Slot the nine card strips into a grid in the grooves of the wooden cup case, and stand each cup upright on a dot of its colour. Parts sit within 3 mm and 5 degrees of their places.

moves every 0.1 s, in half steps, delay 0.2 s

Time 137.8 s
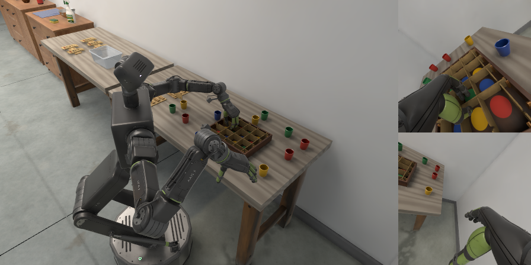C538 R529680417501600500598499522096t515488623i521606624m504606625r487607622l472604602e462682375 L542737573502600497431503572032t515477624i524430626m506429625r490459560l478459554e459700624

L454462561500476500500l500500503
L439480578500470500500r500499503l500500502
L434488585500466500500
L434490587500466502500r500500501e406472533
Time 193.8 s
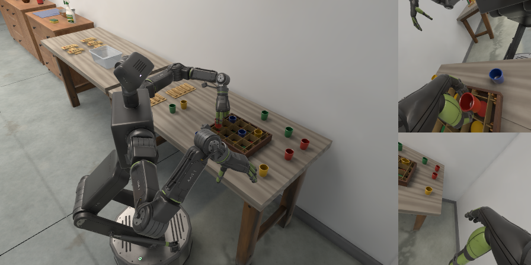C538 R529680417501600500598499522096t515488623i521606624m504606625r487607622l472604602e462682375 L526726567500600500504500600038t514481624i524428626m507428626r490457557l479459552e463681625

hold
L498506500500502500500
L498514502t502493499
L500526502
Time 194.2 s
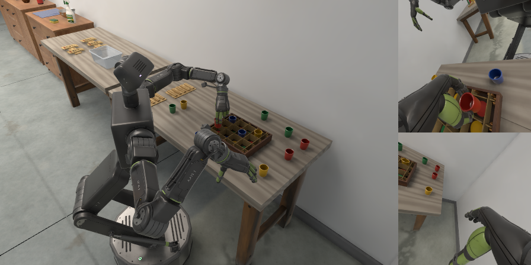C538 R529680417501600500598499522096t515488623i521606624m504606625r487607622l472604602e462682375 L525726568500600500504500600038t514481624i524428626m507428626r490457557l479459552e463681625

L500534502502500502500
L500538502
L498536502
L498528502
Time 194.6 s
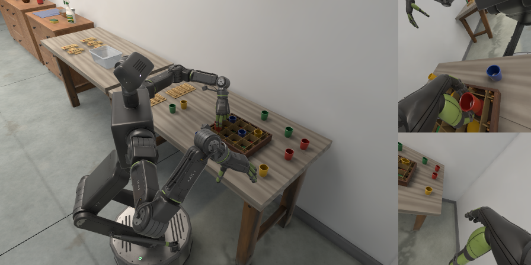C538 R529680417501600500598499522096t515488623i521606624m504606625r487607622l472604602e462682375 L526733568499600501505499600038t515481624i524427626m507428626r490457557l479459552e464684624

L498518502
L498508500
hold
L496498501
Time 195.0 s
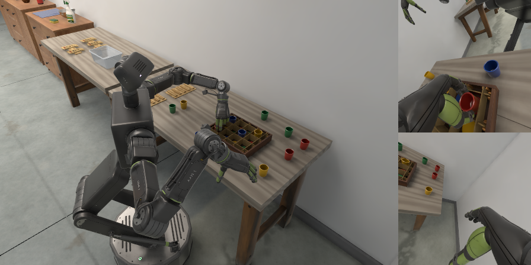C538 R529680417501600500598499522096t515488623i521606624m504606625r487607622l472604602e462682375 L526738568499600501505499600038t515481624i524427626m507428626r490457557l479459552e464686624

hold
Lt500495499i500503499m500502499
Lt500498500i500501500m500501500
Lt500501500i500499500m500499500
L498498502500498500500t500503500i500497500m500497500
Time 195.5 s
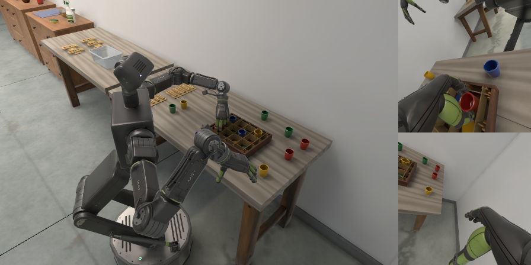C538 R529680417501600500598499522096t515488623i521606624m504606625r487607622l472604602e462682375 L526738568499600501505499600039t515481624i524427626m507428626r490457557l479459552e464686624

Lt500505500i500495500m500495500
L498498500500498498500t500516500i500483500m500482500r500500502l500500502
L498496500t500516500i500482500m500481500r500503504l500501503
L498488500500498500500i500481499m499480499r500502506
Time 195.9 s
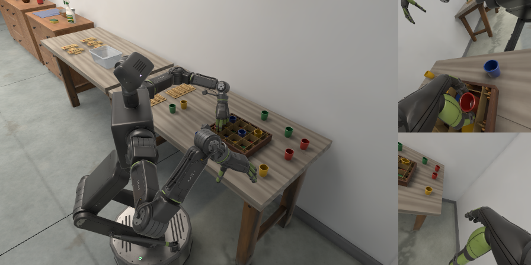C538 R529680417501600500598499522096t515488623i521606624m504606625r487607622l472604602e462682375 L526738568499600501503499600049t515487624i524423626m507423625r490457558l478459553e464686624

L495476497t500505500i500483499m499484499l501502503
L489456506500496500500t500501500i500497499m500497499r500500504l501502503e491478508
L479448518500492500500i500502500m500503500e473470519
L463462533500480500500i500504500r500500502l500500502
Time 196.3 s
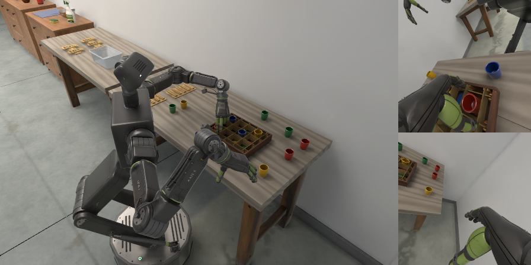C538 R529680417501600500598499522096t515488623i521606624m504606625r487607622l472604602e462682375 L525733568499600501502499600082t515500624i524403625m506403625r490460564l479462557e462684625

L451480545498468500500
L445488553498464498500
L443492555500464500500l500499501
L445492557500462500500
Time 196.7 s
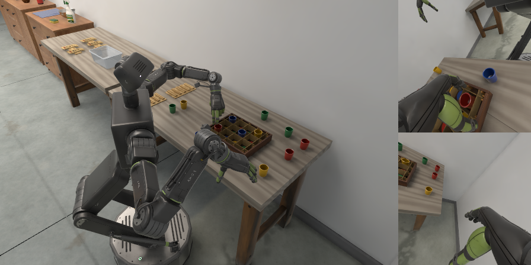C538 R529680417501600500598499522096t515488623i521606624m504606625r487607622l472604602e462682375 L516727577500600500481500598078t515500624i524407625m506407625r490460566l479462559e447681633

L449492556500462500500
L451494556500464500500
L455496555500464500500
L457496557500464500500
